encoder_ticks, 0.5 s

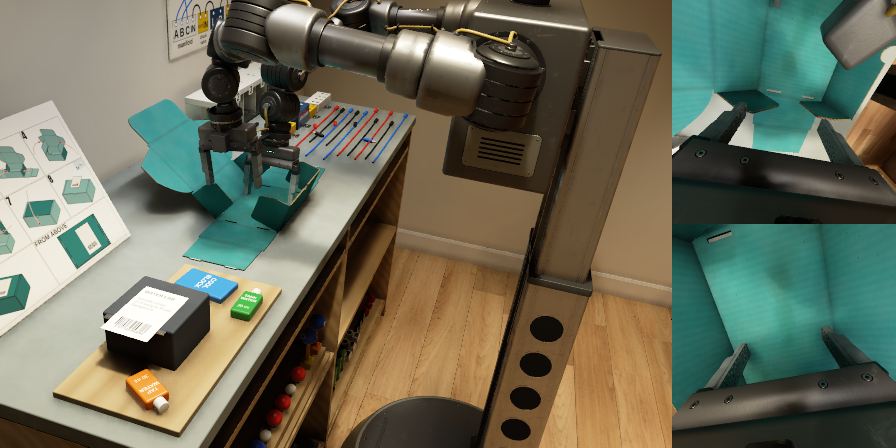R joints 85 13 -113 83 -55 2 71, 539 -70 16, 0 20 -98, 100 0 0, 100. L joints 97 1 -117 68 -71 23 69, 563 73 107, -13 0 -99, -99 -2 13, 100. Torso joints 798. Base. Camera 49 1160 663, 22 -85 -47, -95 -29 8
3016,2198,768,2995,1424,2071,2853,100,3147,2062,721,2825,1245,2309,2828,100,798,0,0,2048

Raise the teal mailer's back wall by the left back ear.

3002,2195,761,2981,1435,2065,2843,100,3132,2110,758,2973,1260,2199,2925,94,796,0,0,2048
